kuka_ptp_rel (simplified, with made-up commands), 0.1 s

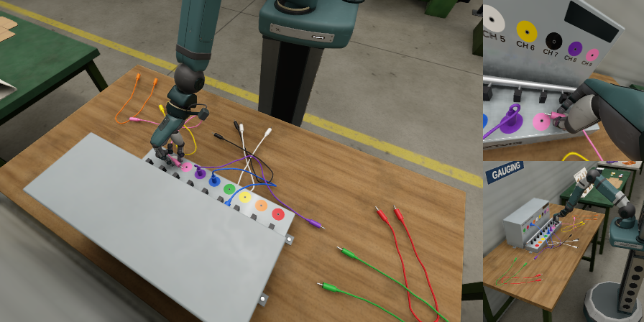R joints 20 51 103 -14 27, 646 -183 882, 20 22 -95, 75 -66 1, 2, tips 14 34 125, 16 57 126, 6 44 71. Torso joints 709. Camera 929 135 1447, -51 -20 -83, -35 94 -1

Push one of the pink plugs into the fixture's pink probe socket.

PTP_REL {A1 0.08, A2 0.17, A3 0.98, A4 -2.23, A5 3.69}
GRIP(0.0)
